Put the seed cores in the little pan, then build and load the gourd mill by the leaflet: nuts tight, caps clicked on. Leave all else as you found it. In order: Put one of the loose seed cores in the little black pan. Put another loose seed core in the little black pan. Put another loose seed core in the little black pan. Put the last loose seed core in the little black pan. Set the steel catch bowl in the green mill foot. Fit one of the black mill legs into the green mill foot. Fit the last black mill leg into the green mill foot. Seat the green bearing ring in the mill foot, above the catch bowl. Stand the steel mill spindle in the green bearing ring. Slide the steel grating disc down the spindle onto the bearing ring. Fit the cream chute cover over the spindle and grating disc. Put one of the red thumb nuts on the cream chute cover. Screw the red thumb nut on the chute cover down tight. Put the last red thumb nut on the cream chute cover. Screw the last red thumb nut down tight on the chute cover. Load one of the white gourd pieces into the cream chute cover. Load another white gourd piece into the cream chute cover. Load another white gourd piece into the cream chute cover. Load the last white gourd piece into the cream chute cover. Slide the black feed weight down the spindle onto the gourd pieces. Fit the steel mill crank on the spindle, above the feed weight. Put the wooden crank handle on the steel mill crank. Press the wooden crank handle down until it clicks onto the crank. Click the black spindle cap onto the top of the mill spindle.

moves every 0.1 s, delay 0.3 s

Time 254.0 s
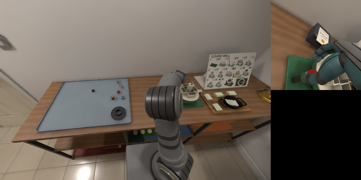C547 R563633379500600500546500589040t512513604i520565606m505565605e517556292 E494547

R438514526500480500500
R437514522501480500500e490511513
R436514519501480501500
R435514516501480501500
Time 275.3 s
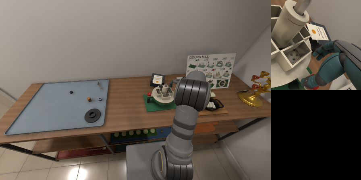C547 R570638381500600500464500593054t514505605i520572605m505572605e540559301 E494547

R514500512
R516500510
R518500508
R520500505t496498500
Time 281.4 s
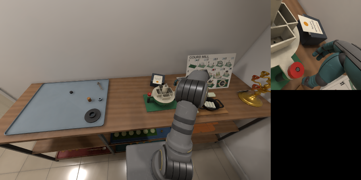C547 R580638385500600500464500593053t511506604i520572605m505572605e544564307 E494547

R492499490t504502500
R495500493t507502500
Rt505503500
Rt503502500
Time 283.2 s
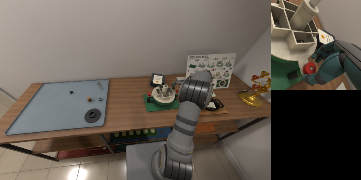C547 R576638378500600500432500573040t513512605i520564606m505564605e548564306 E494547

R502501498499492500500i500495500m500496500
R501501499499501500500i500495500m500495500
R500501500500508500500i500495500m500495500
R500501500500510500500i500496500m500496500
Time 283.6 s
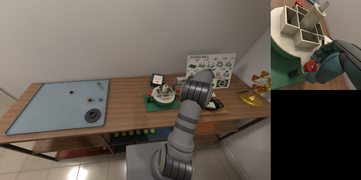C547 R577638377500600500418500557033t513516604i520561605m505561605e551567309 E494547

Rt500503500i500499500m500499500
Rt501511499i499496499m500497499
R501500500500501500500t502520496i499492497m500493497
Rt502525493i498488496m500490496
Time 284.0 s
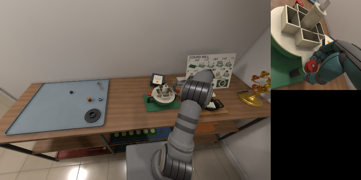C547 R577638377500600500421500561029t512514604i520555605m505556605e550567308 E494547

Rt502517495i499491497m500493497
R500500500t502519494i498488496m499490496
Ri498487496
Rt502519494
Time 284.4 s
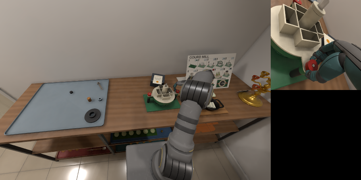C547 R577638377500600500422500563019t513522604i520554605m506554604e550566308 E494547

Rt503520493
Rt503521493
Ri498487496
R500500500500501500500t503522492m500490496e497500502
R500500501500507500500
R500500501500514500500t503521493
R500500501500522500500
R501500501500528500500t504520494i498488496m500491497
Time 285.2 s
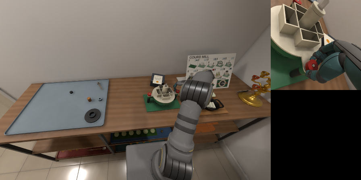C547 R577638377500600500423500564019t512522604i520554605m505553604e550566308 E494547

R501500501500531500500t506519495i498489497m500492497
R501500501500532500500t507518495i498491497
R501500501500532500500t507517495
R501500501500533500500t508516496i498492497m500493497
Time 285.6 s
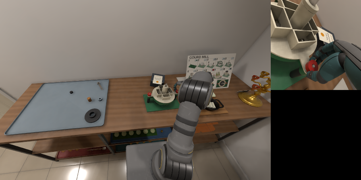C547 R577639377500600500442500581019t509521604i520552605m505553605e547563306 E494547

R501500501500533500500t509515496
R502500501500532499500
R503500500500528499500i499494498
R503499500500523499500t507518495i499493498m499491497
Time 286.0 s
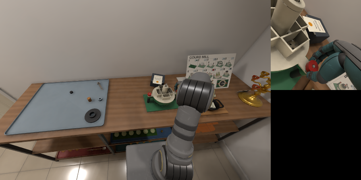C547 R577639377499600500477500597020t509520604i520552605m506554605e542558300 E494547

R503499500500515500500t508520494i498492497m498489496
R503500500500508500500i498492497
hold
Ri498493497
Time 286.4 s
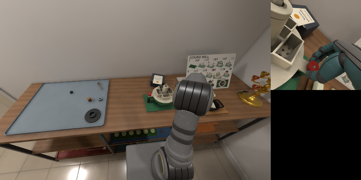C547 R577638377500600500508500600019t511521604i520551605m506555605e538555295 E494547

hold
R504499500500502500500t509518495i498494498m500489496
R504500500500506500500
R504500500499512500500
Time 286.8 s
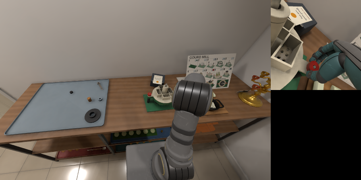C547 R577639377499600500512500599018t511521604i520550604m505555605e537555295 E494547

R504500500499518499500t509517495m499490496
R503500500499522499500e479502503
R503500500500522499500t509516496i499494498
R504500499500520500500
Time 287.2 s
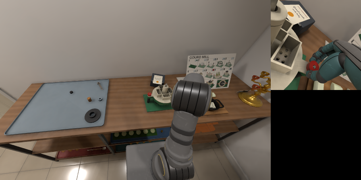C547 R577639377499600500520500598019t511521604i520551605m506555605e536555295 E494547

R504500499500513500500t509515496i499495498
Rt510515496
hold
hold
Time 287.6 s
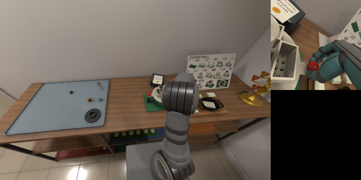C547 R577639377499600500542500591019t511521604i520550605m505555605e529556295 E494547

R504499499t508512497i499497499m499492497
Rt503504499i500499500m500497499
R504498499t500499500i500501500m500501500
Rt500499500i500501500m500501500
Rt500498500i499502500m500502500
Rt500498500i499502500m500502500
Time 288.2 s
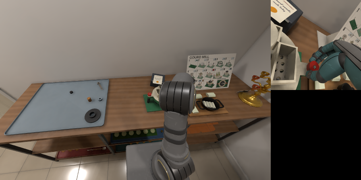C547 R577638377499600500545500590020t511521604i520551605m506556605e528556296 E494547

Rt500495500i500507500m500505500
Rt501494500i500511500m500507500
Rt501496500
Rt501498500i499505500
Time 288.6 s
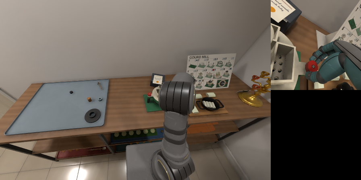C547 R577638377499600500545500589025t511518604i521555605m506558606e527556296 E494547

R500499500t501500500
R500491500
R501481500500501501500
R507472497502505503500
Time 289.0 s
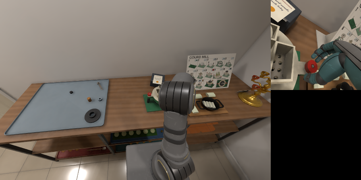C547 R577638377499600500545500589038t512514604i520565605m506565606e527556296 E494547

R515469493503509506500
R519473491504512507500
R519479491504511507500
R513488494503508505500
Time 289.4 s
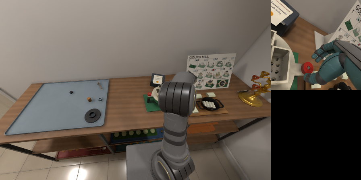C547 R578633377498600501547500588038t512514604i520564605m506565606e527555294 E494547

hold
hold
hold
B499501500
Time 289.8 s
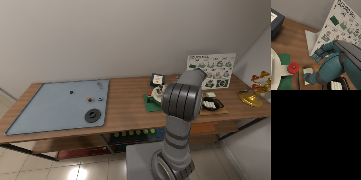C547 R583625374491599506558500582038t512514604i520564605m506565606e528553291 E494547

B493506500
B482516500
B471526500
B466531500
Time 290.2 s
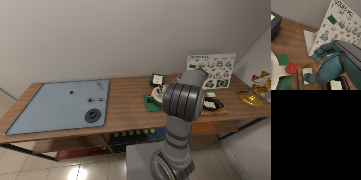C547 R584625374490599507559500581038t512514604i520564605m506565606e528553291 E494547

B469530500
B477522500
hold
hold
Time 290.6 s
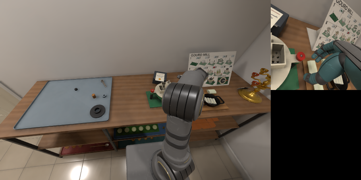C547 R584625374490599507559500581038t512514604i520564605m506565606e529553291 E494547

hold
hold
hold
hold
